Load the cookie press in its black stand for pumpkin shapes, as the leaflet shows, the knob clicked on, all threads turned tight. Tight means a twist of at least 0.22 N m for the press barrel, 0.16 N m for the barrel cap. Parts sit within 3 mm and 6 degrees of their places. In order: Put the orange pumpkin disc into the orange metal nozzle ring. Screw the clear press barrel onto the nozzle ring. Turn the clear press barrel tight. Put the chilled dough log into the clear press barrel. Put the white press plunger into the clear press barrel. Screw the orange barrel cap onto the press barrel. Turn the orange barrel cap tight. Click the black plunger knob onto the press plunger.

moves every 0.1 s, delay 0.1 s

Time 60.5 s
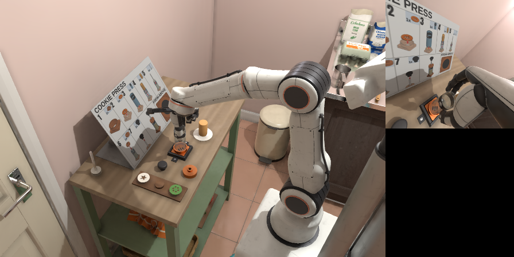C543 R483732499502600499490501600057t522527677i533605678m509606678r486557594l469556584e564616414

R502498500501480502500
R501498500500486501500
R501499500500487501500
R501500500500487501500
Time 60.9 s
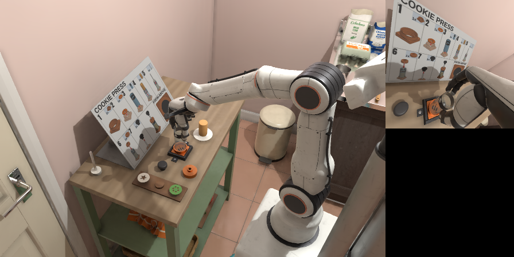C543 R483732499501600500456500590057t522527677i533605678m509606678r486557594l469556584e569615412

R501499500500487501500
R501499500500486501500
R501499500500486500500
R501499500499487500500
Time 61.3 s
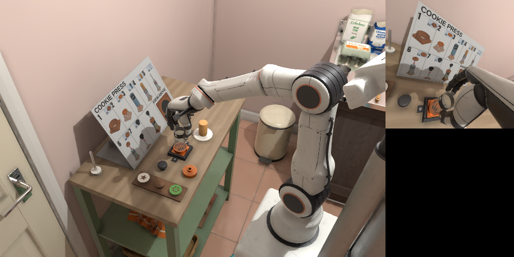C543 R483732499500600501438500579057t522527677i533605678m509606678r486557594l469556584e570615412

R500499500499487501500
R501499500500486501500
R501499500500486501500
R500500500499487500500
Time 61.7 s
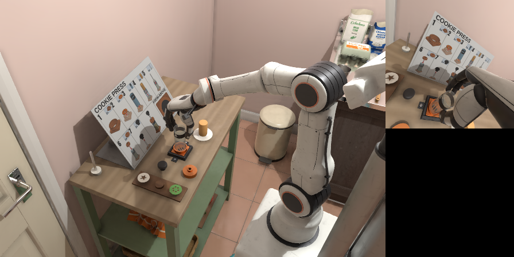C543 R483732499501600501425500566057t522527677i533605678m509606678r486557594l469556584e570615413

R500500499499487500500
R501499499500486501500
R501499500500486501500
R501500500499483500500
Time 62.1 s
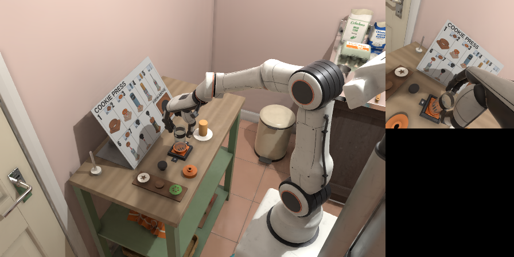C543 R483732499500600501412500547057t522527677i533605678m509606678r486557594l469556584e569616416

R500500500499476500500
R501499501500472500500
R501500500499469500500
R501500500499463500500
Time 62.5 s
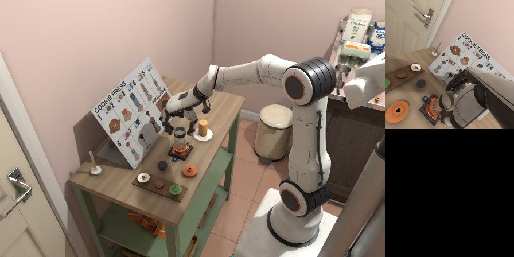C543 R483731499500600501401500515057t521527677i533605678m509606678r486557594l469556584e566617422

R501500500499456500500
R501500500499451499500t500502500i500498500m500498500l501500500
R501501500498449498500t500507499i500496499m500496499r500500498l501500498
R501501500498452498500t500505500i500495500m500495500r499500500l501500500
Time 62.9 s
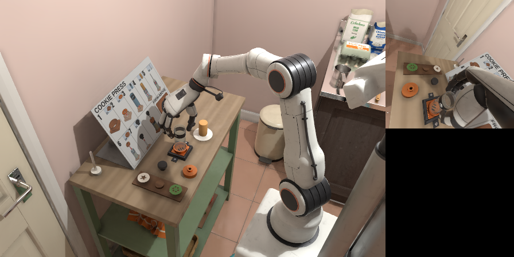C543 R483731499499600502408500462057t522527677i533605678m509606678r486557594l469556584e559624437

R501501500498459498500t500508500i500495500m500495500r500500501l500500501
R501500500498471498500t500502500i500496500m500495500r500500501
R501500500499486498500t500498500i500495500m500495500
Rt500504499i500497499m500498499
